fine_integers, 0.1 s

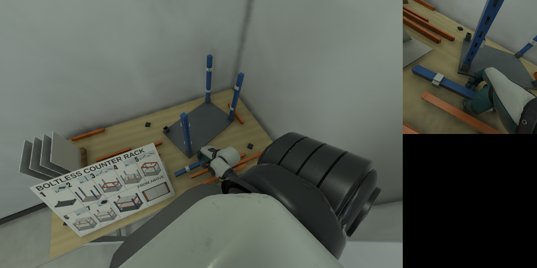R 305 -261 18, 5 26 -96, 98 -20 -1, 26, tips 15 26 124, 24 67 125, 7 67 125, -10 40 66, -21 39 59. Base. Head -38 57. Camera 43 -47 810, 42 -33 -84, -62 -78 0
30491,-26075,1782,-22841,-18675,-3058,2646,1466,2597,12392,2357,6746,12521,665,6739,12534,-977,4049,6587,-2147,3880,5950,0,0,0,-6708,9989

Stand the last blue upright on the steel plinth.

30531,-26086,1582,-22856,-18677,-3057,2709,1480,2592,12394,2355,6730,12523,660,6849,12476,-966,4048,6512,-2124,3891,5945,-11,7,-3,-6722,9965
